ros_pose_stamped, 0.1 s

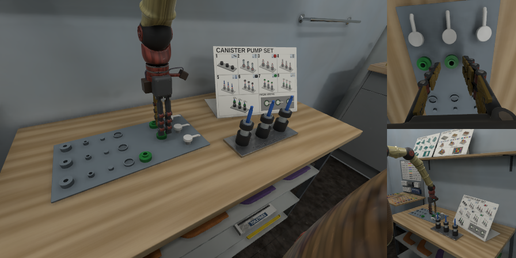R 660 130 58, 0 0 -100, -98 -19 0, 52. Base. Camera 156 201 397, 76 -29 -57, -32 -95 6
pose: {position: {x: 0.6596, y: 0.1297, z: 0.0584}, orientation: {x: 0.771, y: -0.637, z: 0.002, w: 0.000}}
gripper: {position: 0.0516}
base: {forward: 0.0000, left: 0.0000, turn_left: 0.000}

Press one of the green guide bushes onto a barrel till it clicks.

pose: {position: {x: 0.6609, y: 0.1296, z: 0.0394}, orientation: {x: 0.771, y: -0.637, z: 0.002, w: 0.000}}
